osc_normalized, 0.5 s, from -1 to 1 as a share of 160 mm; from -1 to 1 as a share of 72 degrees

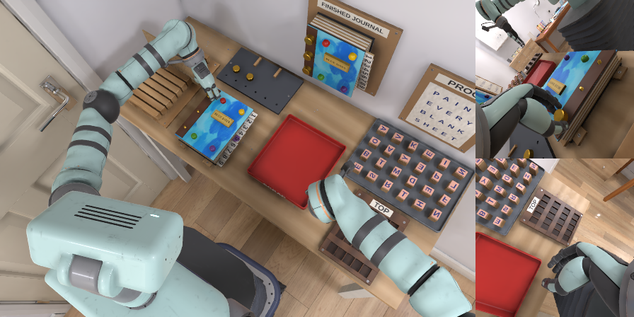R 392 -156 168, 28 65 -71, -28 -65 -70, 19, tips 12 24 104, 20 55 105, 5 56 105. L 548 276 65, 0 -1 -100, 29 96 -1, 23, tips 13 -21 105, 20 -57 106, 5 -56 105. Base. Camera 163 -223 1029, 24 29 -92, 54 -83 -12

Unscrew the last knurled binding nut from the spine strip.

[0.000, -0.001, 0.000, 0.000, 0.000, 0.000, 0.51, 0.000, 0.000, 0.000, 0.000, 0.000, 0.000, 0.000, 0.000, 0.000, 0.004, 0.004, 0.005, -0.002, 0.001, -0.159, 0.97, 0.012, -0.139, -0.057, -0.009, 0.064, -0.022, -0.003, 0.052, -0.027, 0.000, 0.000, 0.000]
